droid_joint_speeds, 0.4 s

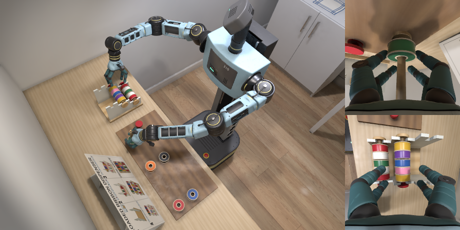R joints 57 67 -48 85 91 -81 10, 545 -376 186, 25 31 -92, 97 0 26, 66, tips 19 -41 131, 19 41 131, -19 41 131, -19 -41 131. L joints 76 1 -102 40 -70 35 59, 651 -73 64, 34 -54 -77, 85 53 0, 50, tips 19 31 131, 19 -35 131, -19 -19 129, -19 19 129. Torso joints 693. Base. Camera 860 524 1333, -33 -40 -86, -81 59 4

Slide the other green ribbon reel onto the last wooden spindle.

[0.00, 0.00, 0.00, 0.00, 0.00, 0.00, 0.00, 0.41, 0.000, 0.000, 0.000, 0.000, 0.000, 0.000, 0.000, 0.000, 0.000, 0.000, 0.000, 0.000, 0.00, 0.00, 0.00, 0.00, 0.00, 0.00, 0.00, 0.48, 0.000, 0.037, 0.004, 0.000, -0.056, 0.008, 0.000, -0.030, 0.005, 0.000, 0.030, 0.005, 0.000, 0.000, 0.000, 0.000]
